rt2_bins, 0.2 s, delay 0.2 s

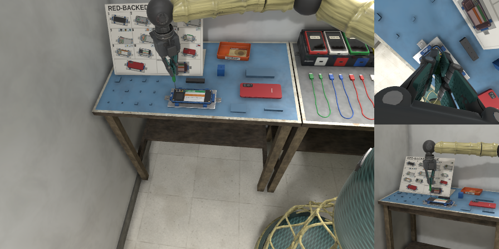R 862 -16 959, 0 -1 -100, -35 -94 1, 6. Base. Camera 271 425 1585, 46 -37 -81, -72 -69 -9

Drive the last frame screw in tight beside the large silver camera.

0 128 128 128 128 128 48 255 128 128 128
